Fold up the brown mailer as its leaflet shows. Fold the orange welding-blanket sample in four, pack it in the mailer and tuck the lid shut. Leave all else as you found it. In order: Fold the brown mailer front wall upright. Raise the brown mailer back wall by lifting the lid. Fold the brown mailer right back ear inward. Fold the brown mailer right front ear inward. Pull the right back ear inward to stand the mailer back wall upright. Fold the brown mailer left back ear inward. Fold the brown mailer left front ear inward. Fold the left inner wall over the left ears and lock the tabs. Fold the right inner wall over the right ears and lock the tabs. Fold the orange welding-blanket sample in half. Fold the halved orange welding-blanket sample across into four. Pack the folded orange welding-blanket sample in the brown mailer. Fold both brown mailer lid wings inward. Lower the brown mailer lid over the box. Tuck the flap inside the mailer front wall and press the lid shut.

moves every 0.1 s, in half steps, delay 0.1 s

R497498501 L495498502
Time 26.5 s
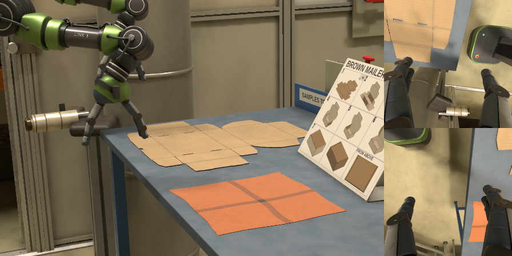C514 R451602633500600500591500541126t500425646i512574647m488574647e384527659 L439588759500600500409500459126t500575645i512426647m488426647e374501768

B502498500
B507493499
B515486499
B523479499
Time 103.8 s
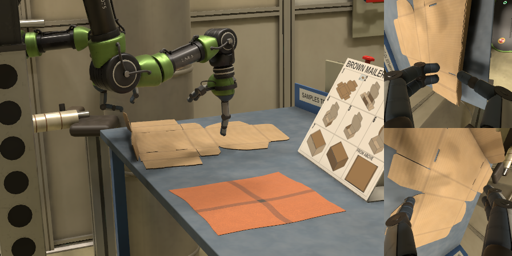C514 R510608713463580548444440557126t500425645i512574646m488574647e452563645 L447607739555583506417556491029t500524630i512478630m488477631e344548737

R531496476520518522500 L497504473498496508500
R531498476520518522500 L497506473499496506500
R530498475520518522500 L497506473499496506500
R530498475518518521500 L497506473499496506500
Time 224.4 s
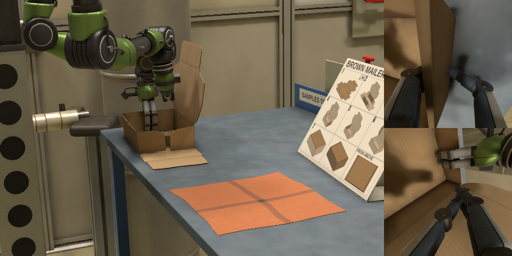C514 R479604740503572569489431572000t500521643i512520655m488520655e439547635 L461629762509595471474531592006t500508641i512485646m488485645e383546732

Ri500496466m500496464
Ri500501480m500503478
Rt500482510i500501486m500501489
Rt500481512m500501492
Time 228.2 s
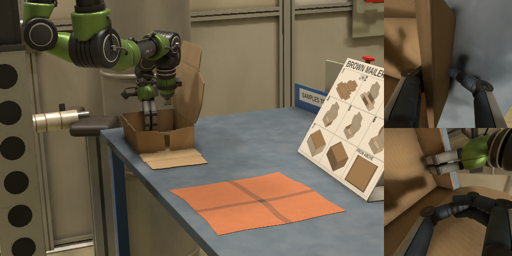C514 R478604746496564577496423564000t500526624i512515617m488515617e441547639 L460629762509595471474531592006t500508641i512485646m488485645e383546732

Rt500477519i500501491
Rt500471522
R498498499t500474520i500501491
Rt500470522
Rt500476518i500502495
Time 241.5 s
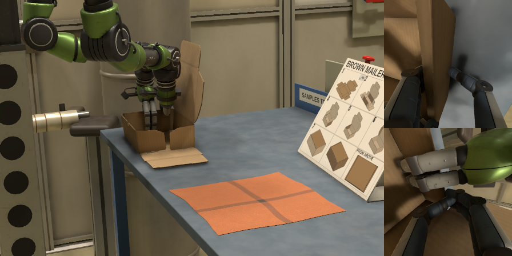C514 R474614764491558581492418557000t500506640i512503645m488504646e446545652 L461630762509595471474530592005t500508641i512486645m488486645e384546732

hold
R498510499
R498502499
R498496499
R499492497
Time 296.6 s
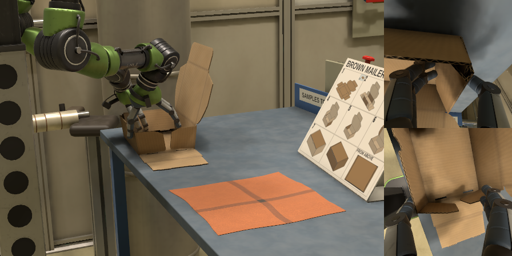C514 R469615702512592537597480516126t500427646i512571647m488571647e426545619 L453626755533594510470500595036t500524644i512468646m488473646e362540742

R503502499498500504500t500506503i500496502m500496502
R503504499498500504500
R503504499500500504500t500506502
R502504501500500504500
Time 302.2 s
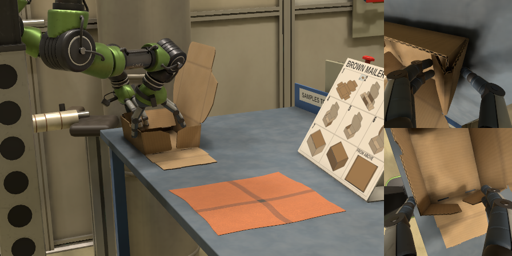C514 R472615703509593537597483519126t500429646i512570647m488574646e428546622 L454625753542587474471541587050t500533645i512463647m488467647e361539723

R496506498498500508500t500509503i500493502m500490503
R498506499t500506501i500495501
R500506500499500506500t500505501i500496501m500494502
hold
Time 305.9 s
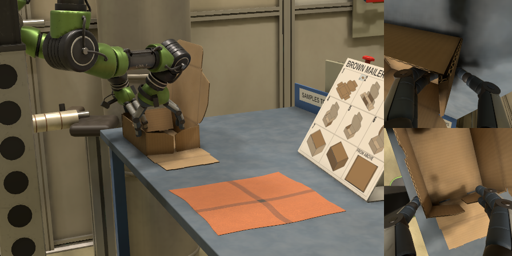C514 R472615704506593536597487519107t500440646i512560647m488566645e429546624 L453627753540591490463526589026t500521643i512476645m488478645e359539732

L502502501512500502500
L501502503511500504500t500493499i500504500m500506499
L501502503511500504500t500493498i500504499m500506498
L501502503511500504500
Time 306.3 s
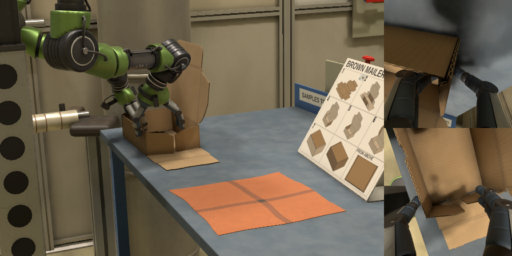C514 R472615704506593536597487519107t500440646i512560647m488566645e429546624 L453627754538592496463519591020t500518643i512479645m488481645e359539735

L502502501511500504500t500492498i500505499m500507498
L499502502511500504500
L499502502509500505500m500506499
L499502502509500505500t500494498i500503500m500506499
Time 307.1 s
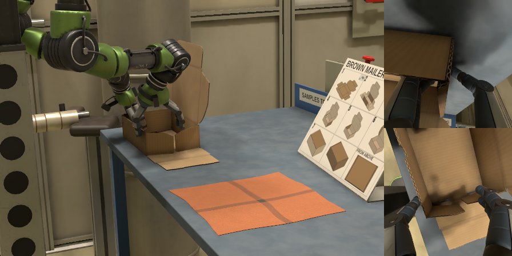C514 R473615704506593536597487519107t500440646i512560647m488566645e429546624 L452628755534594507463507593007t500511643i512486644m488487644e362540739

Lt500500501i500498501m500501501
Li500498501
Lt500496499i500501500m500504499
Lt500492497i500505499m500507498
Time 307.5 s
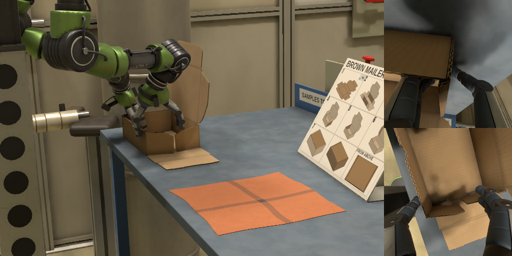C514 R473615704506593536597487519107t500439646i512560647m488566645e429546624 L452628755534594507463507593009t500512644i512485645m488487646e362540739

Lt500486493i500510496m500512495
Lt500484492i500511496m500513494
Lt500484492i500511496m500514494
hold
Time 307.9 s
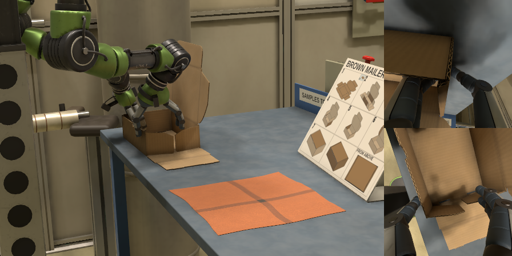C514 R473615704506593536597487519107t500439646i512560647m488566645e429546624 L452628755534594507463507593004t500510643i512489644m488489645e362540739

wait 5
R499500497
R497496496t500498500i500502500m500496502
R496492498t500494500i500506500m500500502
R496486498t500492499i500507499m500503501
R498476499
R498466499502498501500t500497500
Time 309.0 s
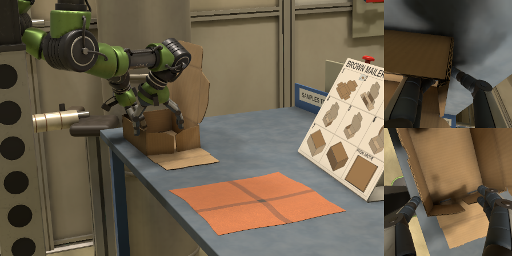C514 R472615703505593535597488519111t500436646i512564647m488565647e429546624 L453628755534594507463507593004t500510643i512489644m488489645e362540739

R500458500501496498500
R501458503502492496500i500501500
R506468506501484494500
R510480508500478491500t500503500i500497500m500497500
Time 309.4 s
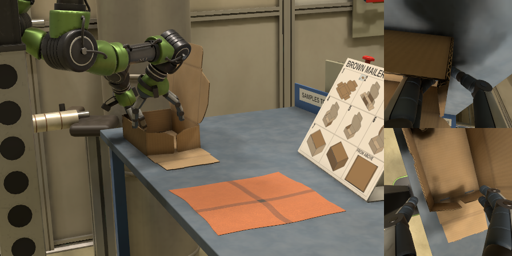C514 R472608703504593536597487521119t500431646i512567646m488568647e429546624 L453628755534594507463507593004t500510643i512489644m488489645e362540739

R511490508501474489500t500503501i500496501m500497501 Lt500485493i500511495
R511496508502474488500t500502500i500496500m500497500
R511498508502472488500i500499500m500499500
R511498508501472487500t500503501i500497501m500497501
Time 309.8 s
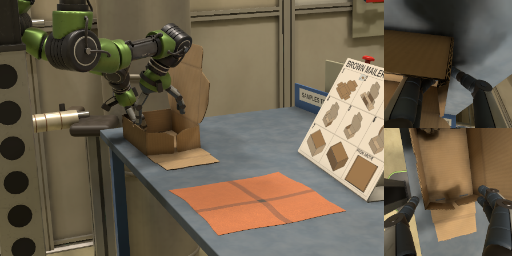C514 R474605705505593538592482534114t500434646i512564647m488565647e431546625 L453628755534594507463507593004t500510643i512489644m488489645e362540739

R510496508501472487500t500502500i500497500m500498500
R510498508502472488500t500508500i500496500m500496500
R511498508502472488500t500507499
R511498508502472488500i500496499m500493499
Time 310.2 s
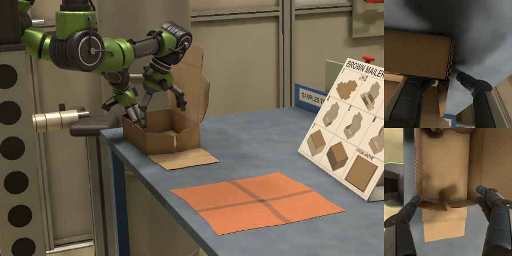C514 R476605706505592539583474549107t500437646i512561647m488562647e433547627 L453628755534594507463507593004t500510643i512489644m488489645e362540739

R511496508501472487500t500503500i500496500m500496500
R511496508501472487500t500504500i500495500m500493500
R511496508502472488500t500504500i500495500
R511498508502472488500t500504500i500495500m500496500
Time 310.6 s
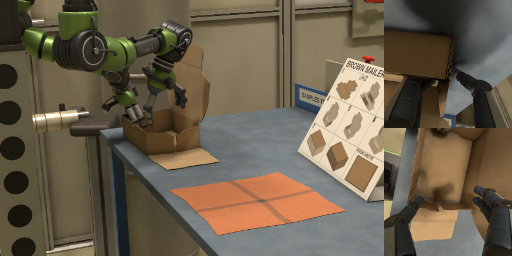C514 R478604708505591541571468562096t500444646i512556647m488556647e434547629 L453628755534594507463507593004t500510643i512489644m488489645e362540739

R511498508502472488500t500504500i500495500m500496500
R511498508501472487500t500504500i500495500m500496500
R510498510502472488500t500504500i500495500m500496500 Lt500486494i500512494m500513495
R509498512502472488500t500504500i500495500m500496500
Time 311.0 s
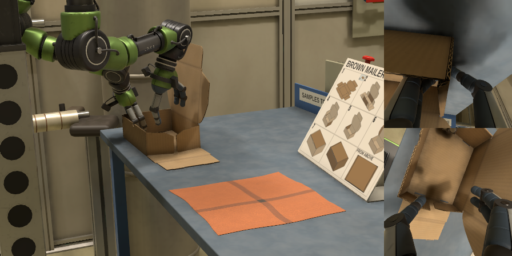C514 R481604710505590543557462573085t500448646i512551647m488551647e435547630 L453628755534594507463507593004t500510643i512489644m488489645e362540739

R506498517502472488500t500504500i500495500m500496500
R503500524502472488500t500508500i500495500m500492500
R499500531503472490500t500504500i500495500m500495500
R496502537503472490500t500504500i500495500m500492500
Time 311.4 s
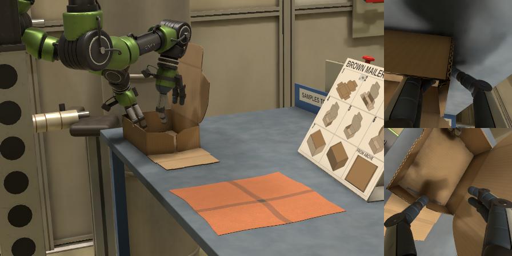C514 R482604713504589545540457581075t500454646i512545647m488546647e437547632 L453628755534594507463507593004t500510644i512489644m488489645e362540739

R498502538503472490500t500505500i500495500m500495500
R497502539502472492500t500509500i500495500m500495500
R498500538502472492500t500505500i500495500m500495500
R495502538504470493500t500505500i500495500m500495500
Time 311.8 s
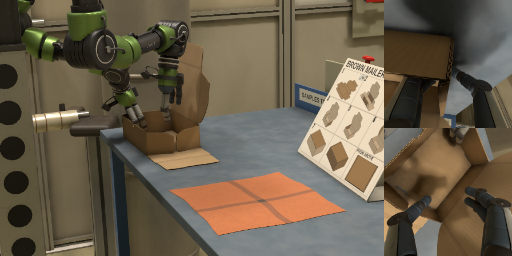C514 R482604720501588547524454586062t500460646i512539647m488539647e439547636 L453628755534594507463507593004t500510644i512489644m488489645e362540739

R495502538505470491500t500505500i500495500m500495500
R495502538505470491500t500505500i500495500m500495500
R497502539503472490500t500506500i500495500m500495500
R497502539502472492500t500506500i500495500m500495500
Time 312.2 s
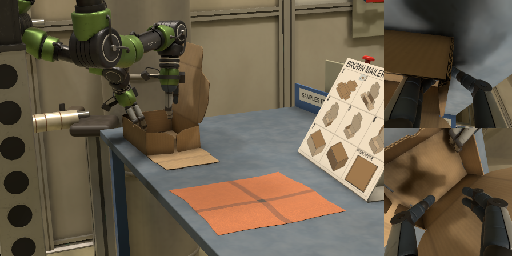C514 R481605727496587549505452587050t500466646i512534647m488534647e442547640 L453628755534594507463507593004t500510644i512489644m488489645e362540739

R491502545499472493500t500506500i500495500m500494500
R487502552497472494500t500506500i500495500m500494500
R482504561492474493500t500506500i500495500m500494500
R479504568489474494500t500506500i500495500m500494500
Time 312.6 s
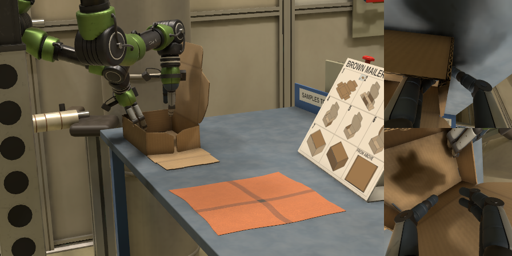C514 R480605735492588547488452587038t500473646i512528647m488527647e444546646 L453628755534594507463507593004t500510644i512489644m488489645e362540739

R476504573487474495500t500505500i500495500m500494500
R475506575487474495500t500506500i500495500m500494500
R475512571486476497500i500495500m500494500
R476516564487480495500i500495500
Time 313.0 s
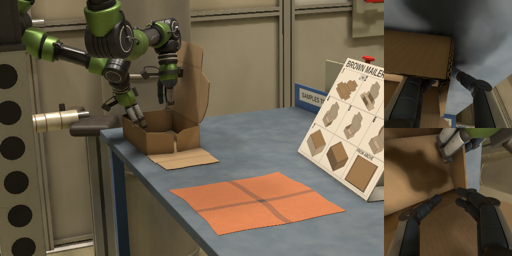C514 R476607747488591539473459587025t500480646i512523647m488521647e448543660 L453628755534594507463507593004t500510644i512489644m488489645e362540739

R480518548490488497500i500495500
R485518531495494497500t500503499i500499500m500498499
R492512514496498498500t500501500i500497500m500499500
hold
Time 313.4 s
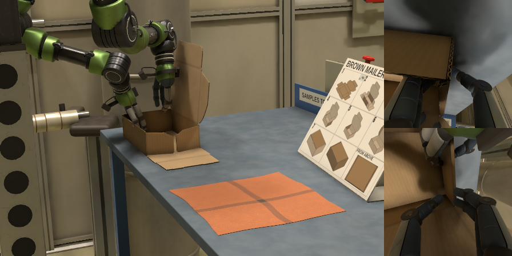C514 R472610757487594532464466587017t500483646i512518647m488517647e450539672 L453628755534594507463507593004t500510644i512489644m488489645e362540739

Rt500499500
hold
Li500513494
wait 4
R497498496
hold
hold
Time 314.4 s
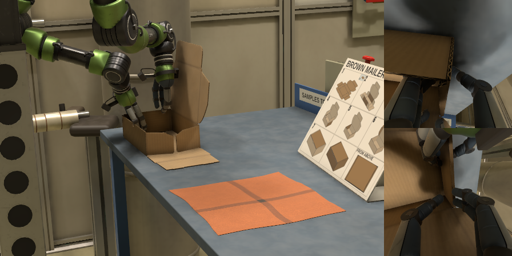C514 R472611758487594531463467587016t500483645i512516647m488516647e450538673 L453628755534594507463507592004t500510644i512489644m488489645e362540739

hold
R499502497 Lt500487495m500512496
R499506497 Lt500489496i500511494m500510496
R499508497 Lt500491497i500510495m500509497
R499508497
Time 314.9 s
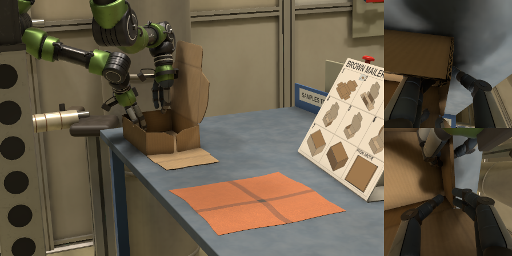C514 R472611757487594531463467587016t500483645i512516647m488516647e450538673 L453628755534594507463507592004t500510644i512489644m488489646e362540739

R499506497 L499500497t500492497i500509496m500508497
R499506497 Li500508496
R500506496 L499502497m500507497
R500508496 Lt500493497
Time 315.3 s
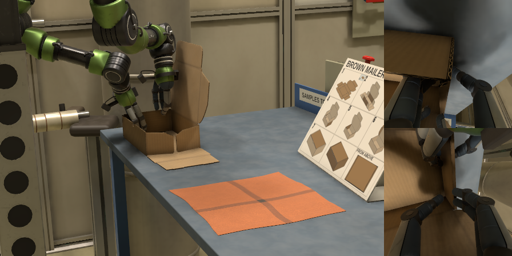C514 R472612758487594531463466587016t500483645i512516647m488516647e450538674 L453628755534594507463507593004t500510644i512489644m488489646e362540739

R500510496 L499504497
R500510496
R500512496 L499506497
R499514493m500499500 Lt500493498i500507497m500506498
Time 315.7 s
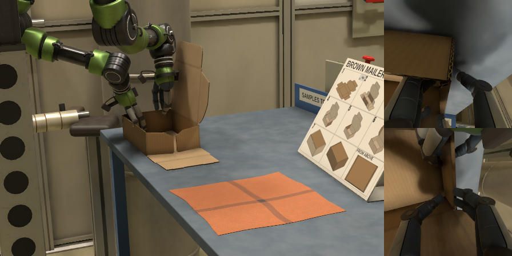C514 R472613757487594532463466586017t500483645i512517647m488517647e450538673 L453629755534594507463507593004t500511644i512489644m488489645e362540739

R499516493 L498508499
R499518493i500498500m500498500
R499518493497500501500 L498510499
R499520493i500497500
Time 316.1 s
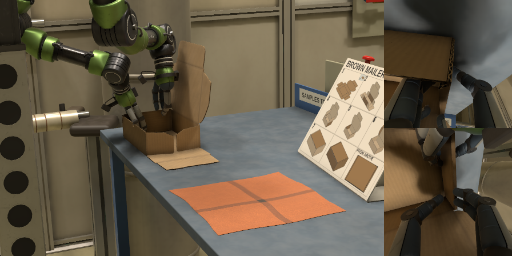C514 R472613757487594533463465586018t500483645i512518646m488518647e450538673 L453629755534594507463507593004t500511644i512489644m488489645e362540739

R499522493m500497499 L498510499
R499524493i500496500m500496499 L498510499
Rm500496500 L500512500
R499524493i500496501
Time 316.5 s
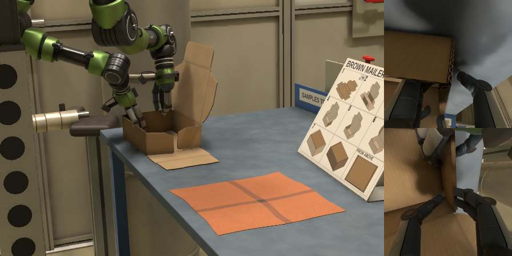C514 R472613757486593533464464586017t500483645i512517646m488517646e450538673 L453629755534594507463507593004t500511644i512489644m488489645e362540739

Rm500496500
R499524493i500495501m500495500
hold
hold
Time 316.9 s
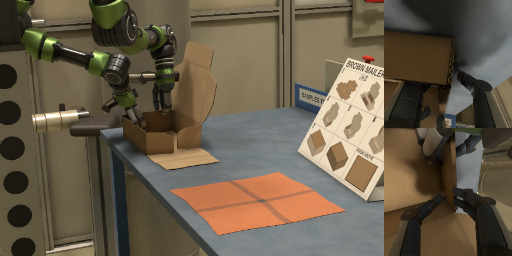C514 R472613757486593534464464586017t500483645i512517646m488517646e450539673 L453629755534594507463507593004t500511644i512489644m488489645e362540739

Rm500495500
hold
Ri500495501
Rm500495500
hold
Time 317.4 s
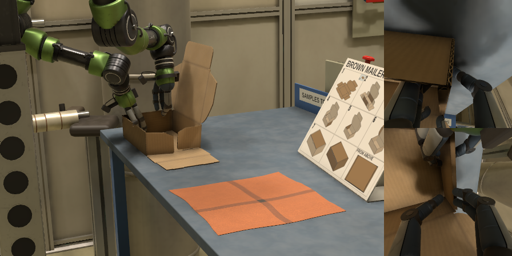C514 R472613757486593534464464586016t500483645i512516647m488516647e450539673 L453629755534594507463507592004t500511644i512489644m488489645e362540739

Rm500495500
R499520493 L498506499
R499514493
R498508495 L498504499
R497500496 L498502499t500494498i500505498m500504499
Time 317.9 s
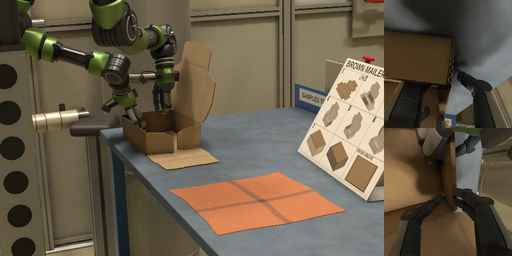C514 R472613757486593533464464586016t500483645i512516647m488516647e450539673 L453629755534594507463507592004t500511645i512489644m488489645e362540739

R497492496 Lt500498499i500502499m500501499
R497482496t500499500i500496499 L499502497t500501500i500499500m500499500
R501470489m500498499 L499502497t500503500i500498500m500498500
R504464480t500498500i500503499m500504500 Lt500501500i500500499m500499500
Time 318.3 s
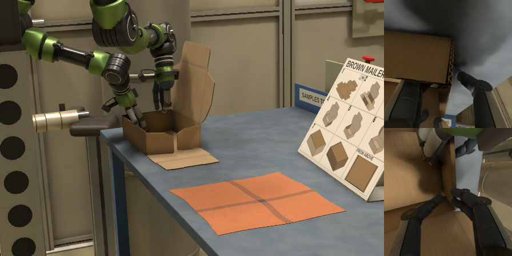C514 R472611757486594531464466587013t500483646i512513647m488512647e450539673 L453629755534594507463507593007t500512645i512488644m488488646e362540739

R510464457504500500500i500505500m500505500 Lt500502500i500499500m500499500
R513468439506500501500i500506500m500506500 L499498497t500505500i500496500m500496500
R517476423510500503500t500499500 L499496497t500511500i500487502m500491500
R519484415512500507500t500498500i500503500m500503500 Lt500510501i500486503m500491501
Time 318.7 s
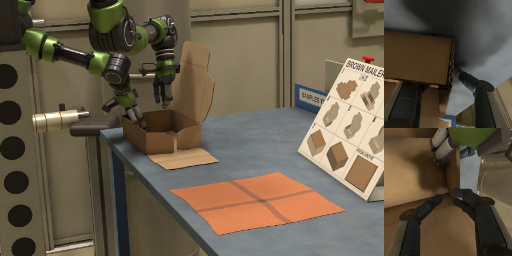C514 R474605750486593533464464586019t500481646i512517647m488517647e449541666 L453629755534594506463507592013t500516645i512485644m488485646e362540739

R520492410514500508500 Li500492502m500493501
R521494409515500506500i500502500m500502500 L500496500i500499501
R521494409515500506500t500499500 L502488501499500502500
R522494410515500506500t500499500i500502500m500502500 L504480502495500504500t500501500m500499500
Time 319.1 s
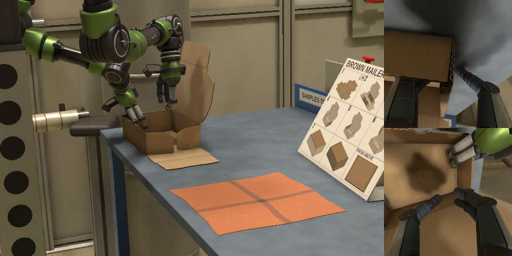C514 R477603735482589541465455582023t500479646i512519647m488520647e446546650 L453629755534594506463507592030t500524646i512476646m488477647e362540739

R522494410513500505500t500499500 L505474503491498509500
R521494411513500505500t500498500i500502500m500502500 L509470505488498509500
R521494409513500505500m500501500 L512472507485500510500
R520494410515500506500t500498500m500501500 L515478506485502510500
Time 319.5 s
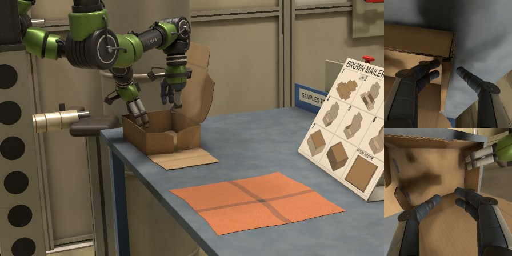C514 R481602719479585549467447578027t500478646i512521647m488521647e440547636 L454624756529596501462510592031t500525646i512477646m488477647e363541737

R520494410515500506500m500501500 L515486506484502512500
R519496412515500506500t500498500i500502500m500502500 L515490506484502512500i500499500
R517502411513500505500t500499500 L516490509484502512500
R514508412513500505500t500499500m500502500 L516492509485502510500
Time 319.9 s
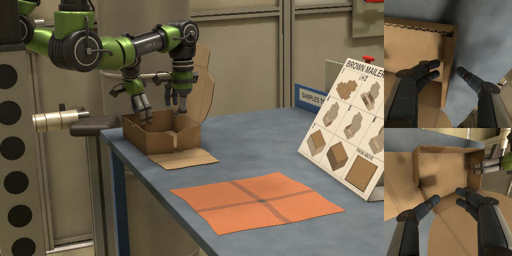C514 R485601704476579556469439573030t500476646i512523647m488523647e431547627 L456622757523597492462517591031t500525646i512476646m488477647e367542733

R512510411513500505500t500499500 L516492509485504510500
R510512412515500506500t500498500i500501500 L514492508485504510500
R510514412515500506500m500501500 L516492509485504510500
R510514412515502506500i500502500m500502500 L517492507485502510500
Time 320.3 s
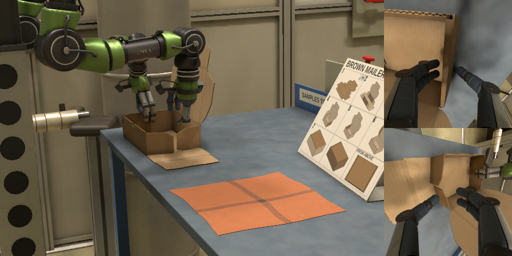C514 R487602688473573563472431567033t500474646i512524647m488524647e422545625 L459620758516597482462523590031t500525646i512476646m488477647e374544732

R510514412513502505500t500499500 L513494505488502509500
R511514413513500505500t500499500i500502500 L509494505492502507500
R511518417511500504500
R510526423511500504500 L502498501497500501500
